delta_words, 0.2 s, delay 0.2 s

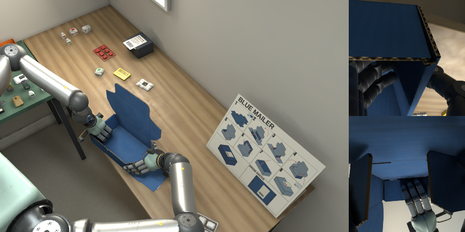R -147 1167 648, -65 62 45, -58 -2 -81, 126, tips 0 -83 141, 23 66 147, 0 80 143, -23 87 139. L -334 1166 782, 12 95 29, -77 -10 63, 21, tips 0 18 143, 23 -23 146, 0 -21 146, -23 -19 146. Base. Camera 1200, 0 80 60, 100 0 0

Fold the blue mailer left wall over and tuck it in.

R right 30 up 16 near 30 tipnear 5 cw 4 tipright 8 close 1t500502501i500515496m500500500r500498501 L left 3 up 1 away 2 tipnear 3 cw 2 tipright 4 close 21t500491498i500507499m500508499r500507499 B500500500
